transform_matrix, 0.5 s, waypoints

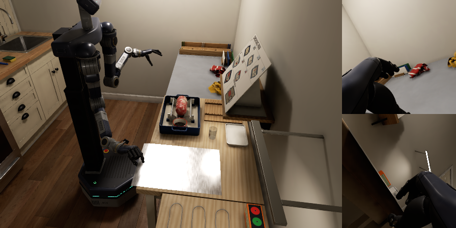R 372 -519 -4, 59 -61 -52, 62 -7 78, 20, tips 15 22 125, 15 69 126, 6 43 74, -10 40 66, -21 39 60. L 384 471 176, 68 8 -73, -67 -34 -66, 96, tips 15 9 124, 21 -103 125, 4 -104 125, -12 -104 122, -27 -102 104. Base. Camera 558 -1430 961, -2 82 -57, 100 3 1
right matrix: 0.518 0.617 0.592 0.372 0.786 -0.071 -0.614 -0.519 -0.337 0.784 -0.522 -0.004; gripper: 0.020; thumb: 0.015 0.022 0.125; index: 0.015 0.069 0.126; middle: 0.006 0.043 0.074; ring: -0.010 0.040 0.066; little: -0.021 0.039 0.060
left matrix: 0.299 -0.672 0.677 0.384 -0.938 -0.338 0.078 0.471 0.176 -0.659 -0.732 0.176; gripper: 0.096; thumb: 0.015 0.009 0.124; index: 0.021 -0.103 0.125; middle: 0.004 -0.104 0.125; ring: -0.012 -0.104 0.122; little: -0.027 -0.102 0.104
base: 0.000 0.000 0.000

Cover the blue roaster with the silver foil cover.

right matrix: 0.536 0.573 0.621 0.378 0.785 -0.066 -0.617 -0.519 -0.312 0.817 -0.484 0.000; gripper: 0.008; thumb: 0.015 0.029 0.124; index: 0.015 0.061 0.125; middle: 0.006 0.044 0.074
left matrix: 0.299 -0.678 0.672 0.384 -0.937 -0.340 0.074 0.471 0.179 -0.652 -0.737 0.176; index: 0.021 -0.102 0.125; ring: -0.012 -0.103 0.122; little: -0.028 -0.102 0.103
